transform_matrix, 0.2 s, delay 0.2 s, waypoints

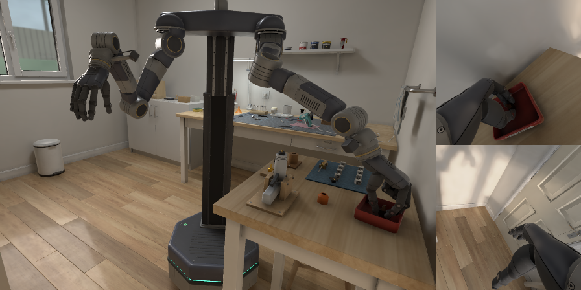R 473 -339 212, 0 0 -100, 100 0 0, 96, tips 15 -12 123, 21 106 124, 4 106 125, -13 107 122, -28 104 102. L 631 443 22, -1 0 -100, -60 -80 0, 10, tips 16 -34 124, 24 -59 126, 7 -59 125, -10 -43 56, -22 -42 51. Base. Camera 1178 45 335, -96 -3 -28, -4 100 3
right matrix: 0.000 1.000 -0.002 0.473 1.000 0.000 0.002 -0.339 0.002 -0.002 -1.000 0.212; gripper: 0.096; thumb: 0.015 -0.012 0.123; index: 0.021 0.106 0.124; middle: 0.004 0.106 0.125; ring: -0.013 0.107 0.122; little: -0.028 0.104 0.102
left matrix: 0.801 -0.598 -0.006 0.631 -0.598 -0.801 0.003 0.443 -0.007 0.001 -1.000 0.022; gripper: 0.010; thumb: 0.016 -0.034 0.124; index: 0.024 -0.059 0.126; middle: 0.007 -0.059 0.125; ring: -0.010 -0.043 0.056; little: -0.022 -0.042 0.051
base: 0.000 0.000 0.000

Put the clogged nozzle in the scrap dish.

right matrix: 0.000 1.000 -0.001 0.473 1.000 0.000 0.002 -0.339 0.002 -0.001 -1.000 0.212
left matrix: 0.801 -0.598 -0.006 0.630 -0.598 -0.801 0.003 0.444 -0.007 0.001 -1.000 0.020; gripper: 0.015; thumb: 0.015 -0.031 0.124; index: 0.024 -0.062 0.126; middle: 0.007 -0.062 0.126; little: -0.021 -0.041 0.051
base: -0.001 0.000 0.000
